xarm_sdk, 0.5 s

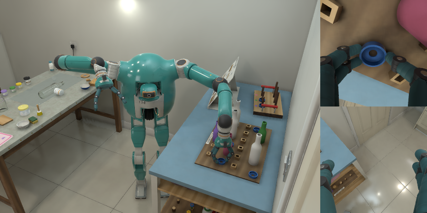R 532 -201 348, 72 27 -65, 35 -94 0, 126, tips 0 -75 146, 12 74 147, -12 74 147. L 631 373 28, 12 0 -99, 0 100 0, 37, tips 0 27 146, 12 -27 147, -12 -26 147. Base. Camera 1725 -21 1037, -86 5 -51, 7 100 -1
right.set_servo_cartesian([532.3, -200.5, 348.2, 179.8, -49.8, 20.9])
right.set_gripper_position(850)
right.move_thumb(0.0, -75.0, 145.6)
right.move_index(11.5, 73.7, 146.7)
right.move_middle(-11.5, 73.7, 146.7)
left.set_servo_cartesian([631.3, 373.1, 28.0, 179.7, 6.6, 179.8])
left.set_gripper_position(246)
left.move_thumb(0.0, 27.1, 145.6)
left.move_index(11.5, -26.6, 146.7)
left.move_middle(-11.5, -26.4, 146.6)
base.move(0.0, 0.0, 0.0)

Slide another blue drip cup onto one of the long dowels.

right.set_servo_cartesian([532.2, -200.6, 348.4, 179.7, -49.8, 20.9])
right.move_thumb(0.0, -74.9, 145.6)
right.move_index(11.5, 73.6, 146.8)
right.move_middle(-11.5, 73.6, 146.8)
left.set_servo_cartesian([631.1, 376.6, 125.0, 180.0, 7.1, 179.6])
left.set_gripper_position(144)
left.move_thumb(0.0, 21.9, 144.2)
left.move_index(11.5, -23.0, 146.0)
left.move_middle(-11.5, -22.6, 145.8)
base.move(0.2, -0.1, 0.0)
